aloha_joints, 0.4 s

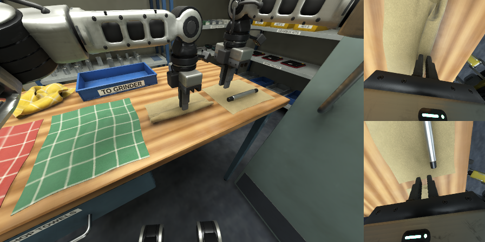R joints 118 27 -113 69 -64 90 -77, 535 -182 917, 0 0 -100, -91 -41 0, 15. L joints 107 7 -95 77 107 -91 4, 453 -27 884, 0 0 -100, -91 -41 0, 8. Torso joints 241. Base. Head -3 43. Camera 122 -4 1120, 73 -4 -68, -5 -100 0
[1.870, 0.116, -1.657, 1.342, 1.869, -1.587, 0.067, 0.08, 2.053, 0.474, -1.970, 1.211, -1.119, 1.575, -1.343, 0.14, 0.241, 0.000, 0.000, 0.000, -0.050, 0.751]

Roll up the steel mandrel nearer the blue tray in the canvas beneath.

[1.856, 0.117, -1.663, 1.308, 1.858, -1.590, 0.032, 0.08, 2.053, 0.473, -1.970, 1.208, -1.118, 1.576, -1.344, 0.14, 0.241, 0.000, 0.000, 0.000, -0.047, 0.751]
